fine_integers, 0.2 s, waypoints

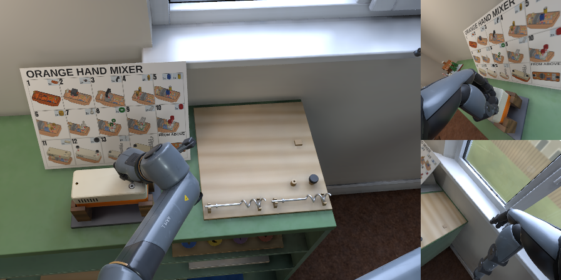R 421 -330 405, 0 0 -100, 100 0 0, 96, tips 17 -13 122, 29 106 123, 6 107 125, -18 107 121. L 558 334 154, 0 -1 -100, -85 -53 1, 17, tips 17 -30 123, 25 -64 125, 6 -63 124, -13 -41 58. Camera 104 381 1011, 48 -24 -84, -41 -91 4
42088,-33035,40500,-22244,-22140,-15,9600,1686,-1274,12192,2906,10599,12348,560,10702,12461,-1797,10681,12108,55811,33403,15434,27409,-15182,55,1662,1666,-3004,12328,2502,-6368,12476,560,-6263,12418,-1338,-4123,5797

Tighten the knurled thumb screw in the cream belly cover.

42071,-33101,40480,-22253,-22140,-15,9600,1682,-1267,12195,2905,10593,12350,560,10697,12462,-1797,10676,12109,55811,33278,15418,23592,-20725,123,156,1871,-4973,11631,2401,-5209,12117,560,-5505,12100,-1331,-4164,5678
